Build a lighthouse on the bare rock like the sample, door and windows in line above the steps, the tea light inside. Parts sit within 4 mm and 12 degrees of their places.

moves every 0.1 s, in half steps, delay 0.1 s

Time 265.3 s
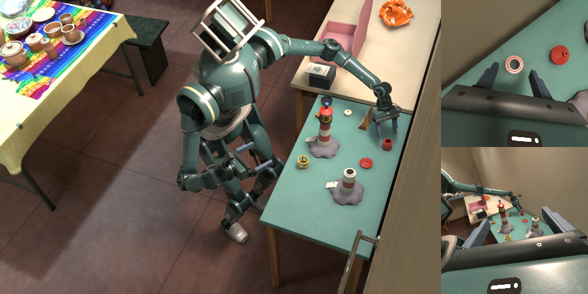C550 R495827508584508554554489417110e416877518 L638911586514587453404501473065e577841660

L502552483
L503546485502500499500
L504538489
L502528493
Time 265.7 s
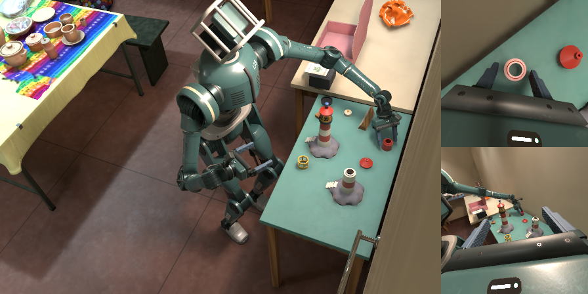C550 R495827508584508554554489417110e416877518 L638921582514588454404501473065e577846653

L500514497
hold
hold
L500500500500500500492
hold
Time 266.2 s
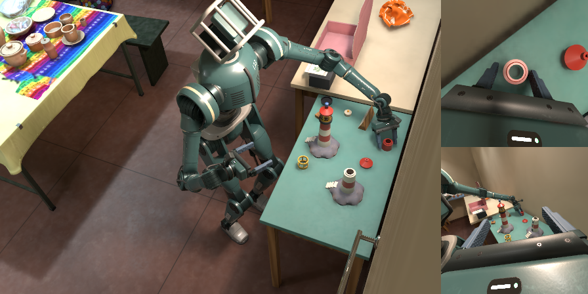C550 R495827508584508554554489417110e416877518 L639924582514588454404501473065e576848650

hold
L500500500500500500492
hold
L500500500500500500492
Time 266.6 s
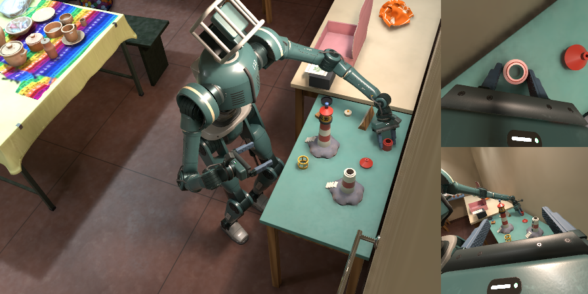C550 R495827508584508554554489417110e416877518 L639924582514588454404501473049e576848650

hold
hold
L500496500
L500482497500498500492
L499466493500492500500
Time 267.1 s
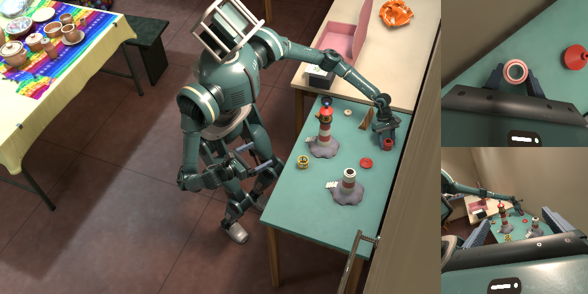C550 R495827508584508554554489417110e416877518 L638924582514588454404501473046e576848650

L494450482500480500500
L488442471500470500500
L482440461500464500500
L478444459501462502500
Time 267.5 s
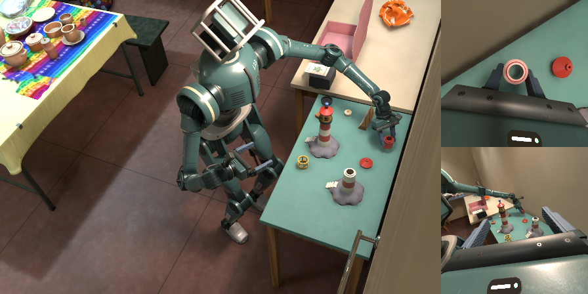C550 R495827508584508554554489417110e416877518 L637914578520587456408501460046e578843654

L475444459501462502500
L475446459500462500500
L472446458498462501500
L472448458498462501500
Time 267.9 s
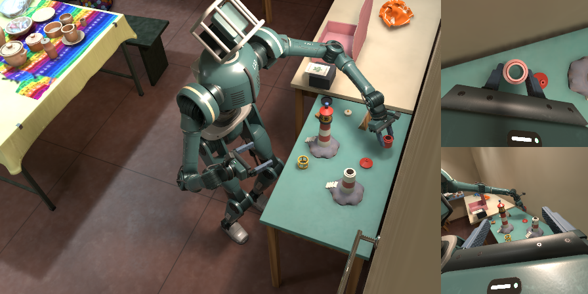C550 R495827508584508554554489417110e416877518 L632902569531588463422501437046e580839653

L469450458500462500500
L467452455500462500500
L465454456500462500500
L462454456500462500500
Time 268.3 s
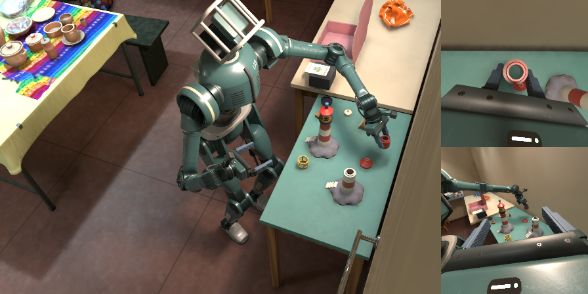C550 R495827508584508554554489417110e416877518 L626891560540587472442501418046e581837646

L462456456500462500500e500486436
L461458454500462500500
L460462455500464500500
L456464453500464500500
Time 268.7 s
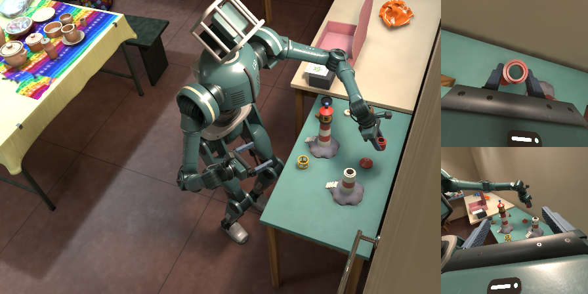C550 R495827508584508554554489417110e416877518 L618882550546587484467500405046e581835632

L454468455500462500500
L451472454500462500500
L448478454500464500500
L446482454500464500500e467482419
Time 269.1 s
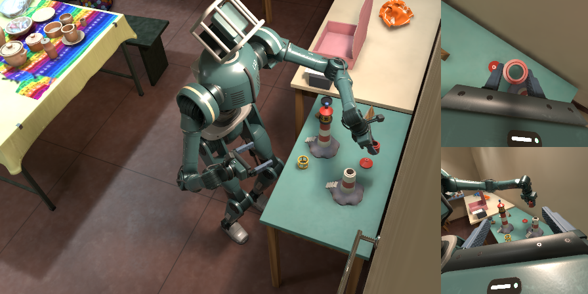C550 R495827508584508554554489417110e416877518 L608875540548587497495500400046e577833616

L443488453500462500500e462474420
L441496455500462500500e455482423
L442508459500464500500e451484429
L440518463500464500500e446486428
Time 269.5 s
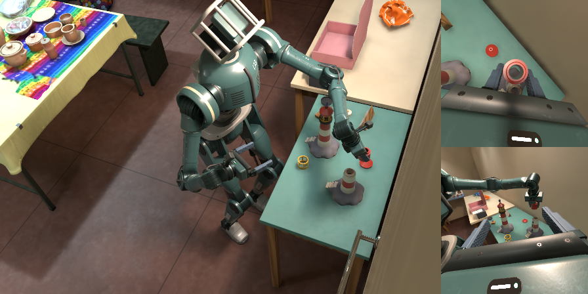C550 R495827508584508554554489417110e416877518 L596873530547588511522500403046e569829599

L440526466499464498500
L442534469499466498500
L454534478500470500500
L467528488500478500500
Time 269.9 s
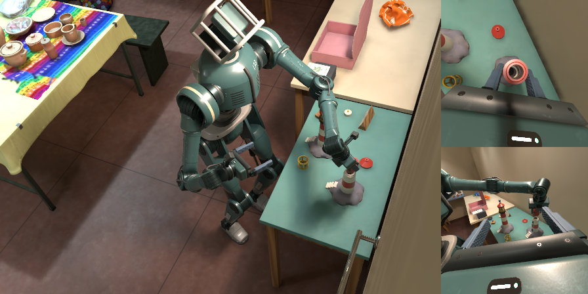C550 R495827508584508554554489417110e416877518 L584878522543587523547500412046e556828585

L483516495
hold
L500500500500498500500
hold
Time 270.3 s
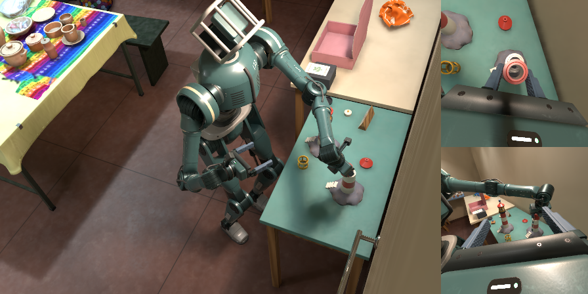C550 R495827508584508554554489417110e416877518 L579882521541587527556500417046e550829580

hold
hold
hold
L507500502
L512502506
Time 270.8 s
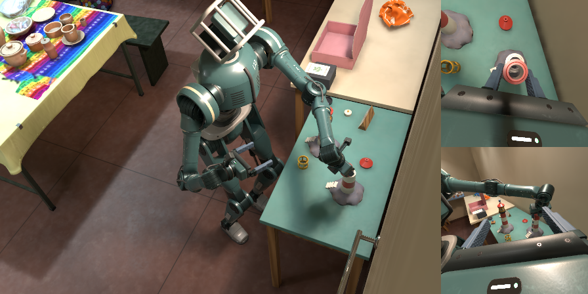C550 R495827508584508554554489417110e416877518 L579882521540587527557500418046e550829580

L516504510
L517506512
L515508509498500501500
L509508505
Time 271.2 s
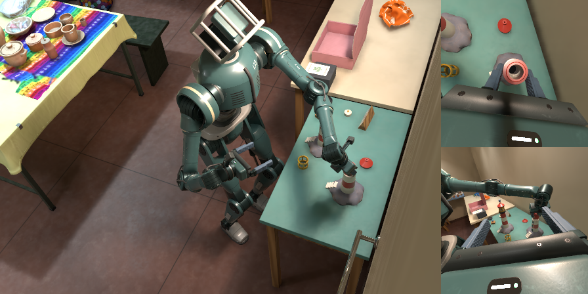C550 R495827508584508554554489417110e416877518 L583883523540587527557500418046e552830582

L504512502
L501514502
L500514500
L500512500
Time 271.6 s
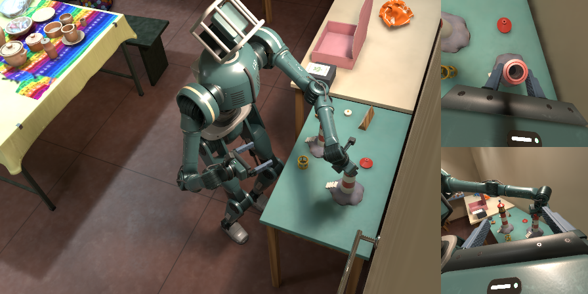C550 R495827508584508554554489417110e416877518 L584886523540588527557499418046e553831583

hold
hold
hold
L500500500500500500519
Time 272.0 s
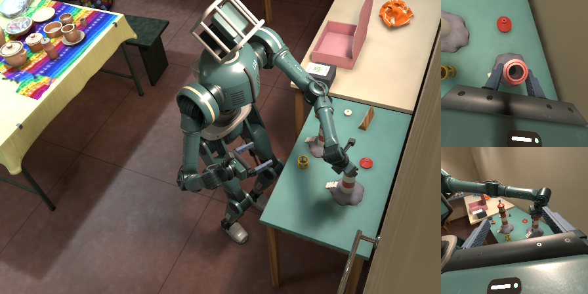C550 R495827508584508554554489417110e416877518 L584887523540588527556499417046e553832583

hold
hold
hold
hold
